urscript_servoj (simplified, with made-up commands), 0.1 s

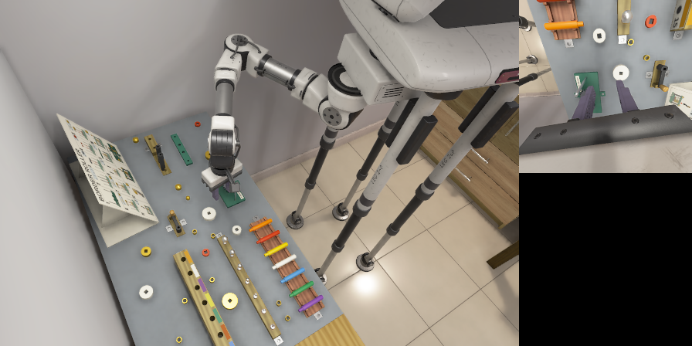R joints 54 93 -91 129 -87 87 -39, 609 70 122, -1 2 -100, 92 39 0, 39. Torso joints 589. Base. Camera 761 652 1056, -25 -54 -81, -95 29 10
servoj([0.9488, 1.6237, -1.5817, 2.2432, -1.5220, 1.5100, -0.6801])
rq_move(165)
set_torso([0.589])
set_base([0.000, 0.000, 0.0000])

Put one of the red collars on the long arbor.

servoj([0.8846, 1.5543, -1.5884, 2.1415, -1.5136, 1.4425, -0.6249])
set_base([0.000, 0.000, -0.0001])
